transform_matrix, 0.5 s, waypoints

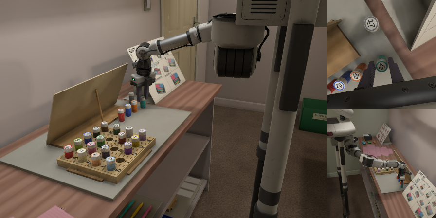R 668 -359 61, 11 -7 -99, -45 -89 1, 31. Base. Camera 188 767 525, 29 -87 -39, -95 -31 -1
matrix: 0.883 -0.454 0.114 0.668 -0.449 -0.891 -0.070 -0.359 0.134 0.011 -0.991 0.061; gripper: 0.031
base: 0.000 0.000 0.000

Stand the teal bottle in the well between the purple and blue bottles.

matrix: 0.879 -0.462 0.116 0.668 -0.456 -0.887 -0.072 -0.359 0.137 0.011 -0.991 0.059; gripper: 0.017
